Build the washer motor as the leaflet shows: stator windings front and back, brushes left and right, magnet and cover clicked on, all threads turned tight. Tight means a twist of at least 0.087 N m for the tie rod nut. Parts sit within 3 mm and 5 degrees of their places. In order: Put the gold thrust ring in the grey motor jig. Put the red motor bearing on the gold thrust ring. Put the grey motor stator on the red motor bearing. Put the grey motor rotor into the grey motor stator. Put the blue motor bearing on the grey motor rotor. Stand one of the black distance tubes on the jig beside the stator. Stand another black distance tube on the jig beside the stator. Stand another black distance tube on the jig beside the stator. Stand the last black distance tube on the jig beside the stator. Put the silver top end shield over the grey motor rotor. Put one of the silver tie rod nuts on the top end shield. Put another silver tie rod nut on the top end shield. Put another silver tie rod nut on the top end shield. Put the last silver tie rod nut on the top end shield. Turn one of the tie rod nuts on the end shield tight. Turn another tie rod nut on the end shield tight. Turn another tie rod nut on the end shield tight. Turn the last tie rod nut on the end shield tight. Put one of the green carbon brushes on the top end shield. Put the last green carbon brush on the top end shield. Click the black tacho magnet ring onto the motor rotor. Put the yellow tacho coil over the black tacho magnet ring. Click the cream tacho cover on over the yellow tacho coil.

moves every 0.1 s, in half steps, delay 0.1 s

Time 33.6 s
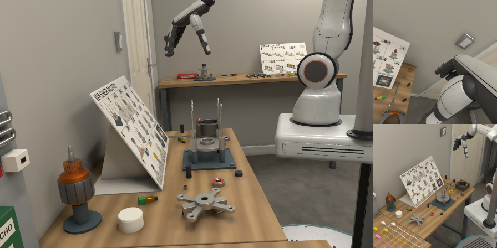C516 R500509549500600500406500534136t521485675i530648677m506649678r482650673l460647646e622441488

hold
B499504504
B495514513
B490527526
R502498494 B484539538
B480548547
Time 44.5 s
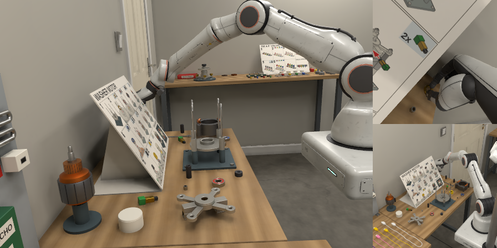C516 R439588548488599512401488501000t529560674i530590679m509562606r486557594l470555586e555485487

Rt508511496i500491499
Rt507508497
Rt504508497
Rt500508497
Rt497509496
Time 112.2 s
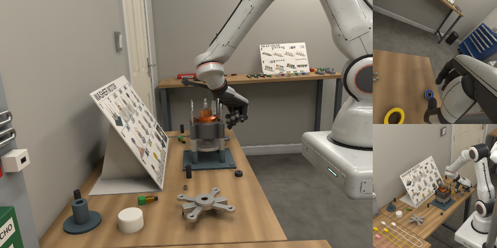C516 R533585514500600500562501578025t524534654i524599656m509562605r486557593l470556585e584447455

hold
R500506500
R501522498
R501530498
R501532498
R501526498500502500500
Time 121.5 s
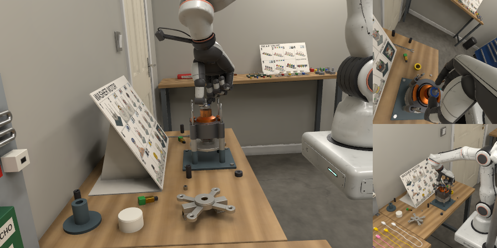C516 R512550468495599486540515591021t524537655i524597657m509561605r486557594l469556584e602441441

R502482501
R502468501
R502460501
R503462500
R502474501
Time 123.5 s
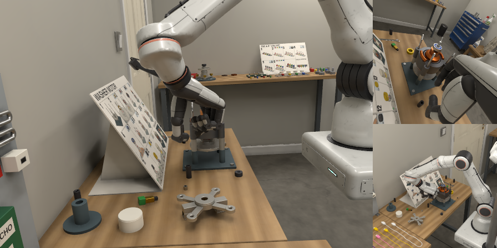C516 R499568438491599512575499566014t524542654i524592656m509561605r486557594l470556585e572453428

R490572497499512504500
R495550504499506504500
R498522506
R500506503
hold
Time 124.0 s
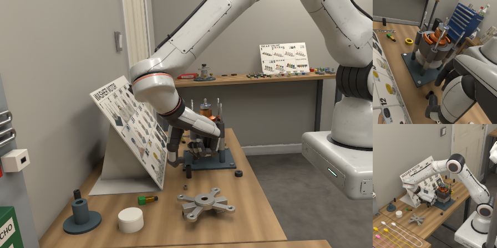C516 R496582437490598515581500559014t524542654i525592656m509562605r486557594l470556585e562460425

hold
R500510503498502499500
R501522506
R501526506
R501522506
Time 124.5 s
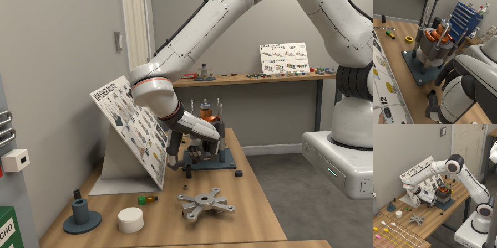C516 R496586438490599514581500558014t524542654i525592656m509562605r486557594l470556585e560461425

R500516503
R500512503
hold
hold
R502498501
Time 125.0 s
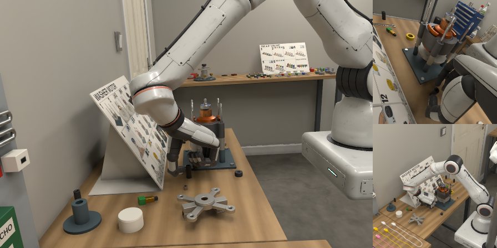C516 R496589438490599514581500558014t524542654i525592656m509562605r486557594l470556585e558463425

hold
Rt500503500i500498500
Rt500505500i500495500
hold
Rt500503500i500495500
Ri500495500
Rt500502500i500495500
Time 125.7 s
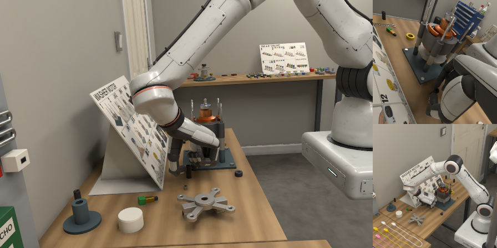C516 R496589438490599514581500558007t524546654i525587657m509561605r486557594l470556585e558463425

Rt500503500i500495500
Rt500503500i501495500
Rt500499500i500499500
Rt500501499i500498498m500500499r500500499l500500499
Rt501504498i501496497m500500496r500500496l500500496
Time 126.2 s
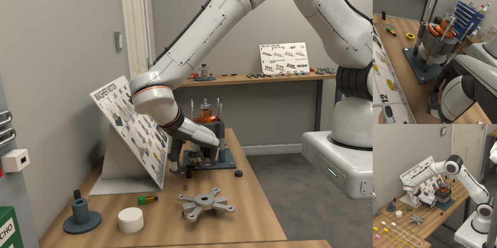C516 R496589438490599514581500558002t524548655i526582657m509561605r486557594l470556585e558463425

Rt501506497i501495497m500499495l501501496
Rt501505498m500500495r500500496l501501496
Rt501505498i501495498m500500495r500500496l501501496
Rm500500495r500500496
Rm500500496r500501496l500501497
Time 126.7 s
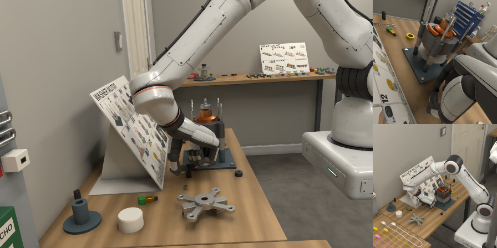C516 R496589438490599514581500558001t525549654i526581656m509561599r486557589l470557579e558463425

Rm500500496r499501496l500501497
R502496501m500500496r499501496l500501497
R502484501
R502470501m500501497r500501497l500501497
R509450502
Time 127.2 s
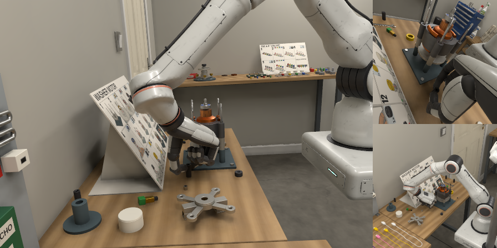C516 R496588438490599514581500559000t525549654i526581656m509561592r486558583l469559575e559463425

R520432503m500502498r500502498
R534412505
R541404508501502498500
R546398512502502497500r499502499
R547400517
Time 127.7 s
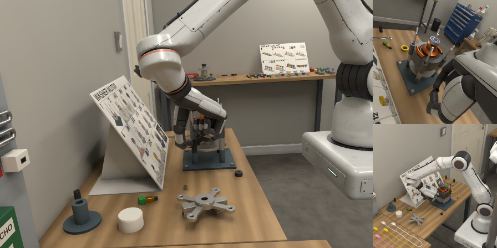C516 R502568439490599513581501559001t525549654i526581656m509563589r486560580l469559572e572453428

R550404527
R551408538
R553424556
R552446568501500498500
R542470561
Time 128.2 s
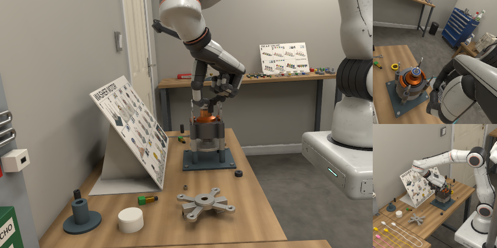C516 R515543447490599513581500559001t525549654i526581656m509564589r485561580l469559572e592443435

R531488545501500498500
R517500525
hold
hold
hold
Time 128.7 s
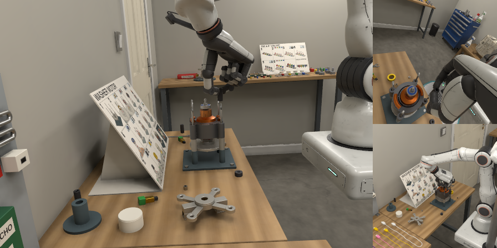C516 R522539457490599513581501559001t525549654i526581656m509564589r485561580l469559572e601441438

R500506500503500500500
R500514500504500498500
R500518500
R502520501
R502528501
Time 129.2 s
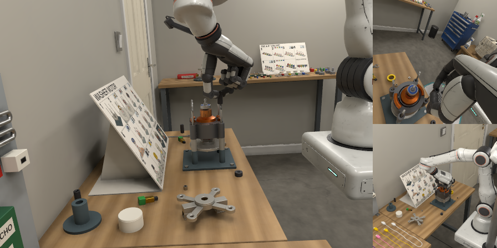C516 R521542457491598515581498559002t525549654i526581656m509564589r485561580l469559572e599442437

R502540501
R500546503
R500544500
R500532500
R502520501
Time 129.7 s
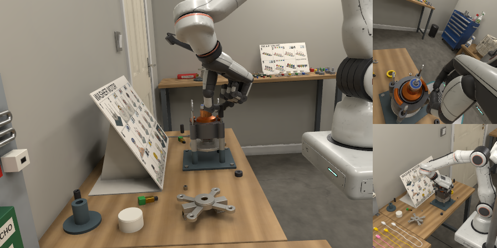C516 R522553457492598515581498559001t525550654i526581656m509564589r485561580l469559572e594443437

R500508503
hold
R500500500
hold
Rt500504499i500496498
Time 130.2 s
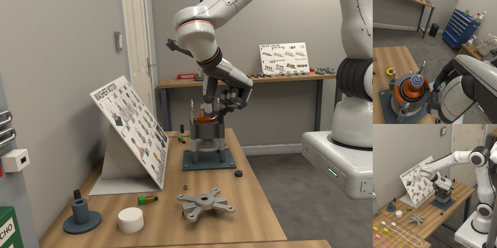C516 R522556457491598515581498559001t525550654i526581656m509564589r485561580l469559572e593443436

Rt500501500i500498500
Rt500499500i500501500
Rt500498500
Ri500502499
Rt500497500i500502500
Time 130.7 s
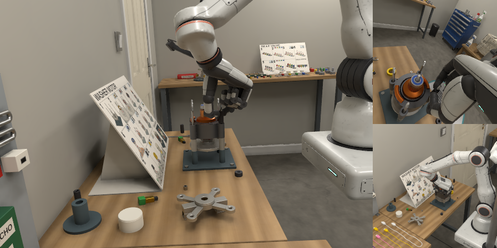C516 R522556457491598515581498559004t524548654i526583657m509564589r485561580l469559572e593443436

Rt500495500i499507500m500499502r500499502l500499502
Rt500495500i499507500m500499508r500500505l500500504
Rm500499508r500497508l500499505
Rm500500509r500499504l501497508
Rt500499501m500500508r501496506
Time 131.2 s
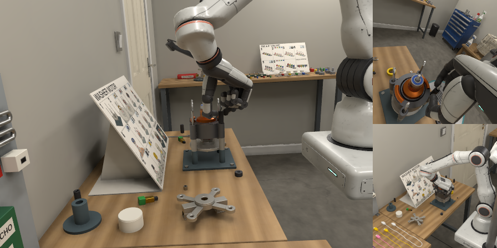C516 R521556457491598515581498559012t524543654i525590656m509562596r485560585l468559576e593443436

Rm500500506r501497505l501499503
Rl501500502
Rm499500502r500500503l501500502
hold
Rm500500501r499501502l500499502
R502496501
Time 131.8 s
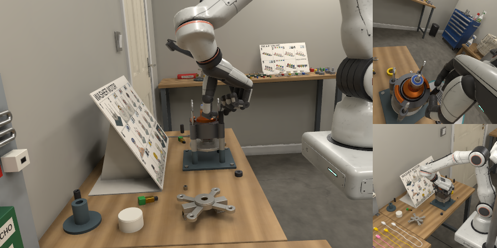C516 R521556457491598515581498559013t524542655i525591656m509562605r486556593l470556584e593443436

R502482501
R502466501
R502448501
R500438507
R496446529
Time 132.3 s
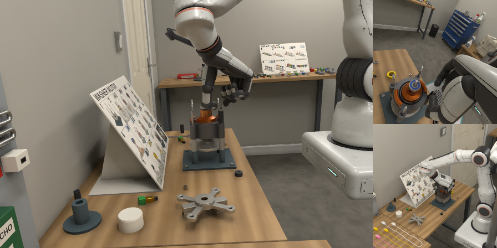C516 R521547457491599515581498559013t524542655i525591656m509562605r486557594l469555585e596442437

R491462556500502500500
R487478582499502502500
R482492599
R475506604499500502500
R472518601
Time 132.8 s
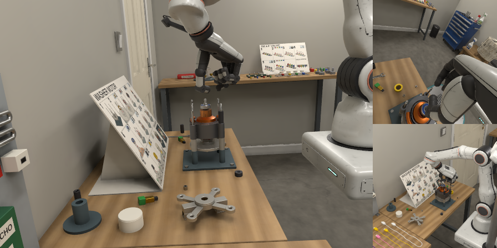C516 R517540477490599513581500559013t524542655i525591656m509562605r486557594l469555585e598442440

R472530599
R470538595
R469546592503500502500
R470550587
R469554586
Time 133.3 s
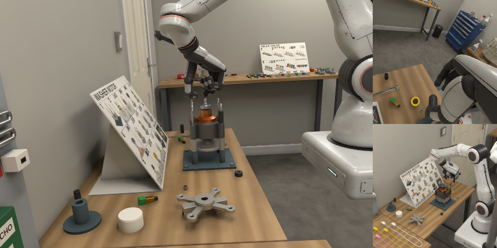C516 R509550503490599512581501558013t524542655i525591656m509562605r486557594l469555585e585446447

R469556586
R469558586
R468556583
R468558583
R469558582504498501500
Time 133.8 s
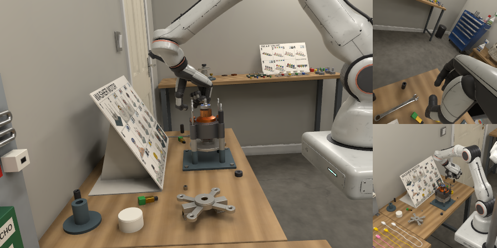C516 R500565526490599512581501558013t524542655i525591656m509562605r486557594l469555585e570455458

R470560580
R472558574
R480546555
R488534536
R494516515
